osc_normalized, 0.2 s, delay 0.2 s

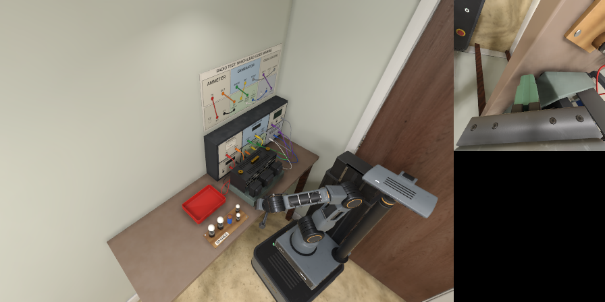R 257 -206 28, -7 -52 -85, 79 -55 27, 0. Base. Camera 773 238 1039, -41 -61 -68, -84 55 1

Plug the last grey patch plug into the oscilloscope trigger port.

[0.005, -0.036, 0.001, 0.000, 0.000, 0.000, 1.00, 0.000, 0.000, 0.000]
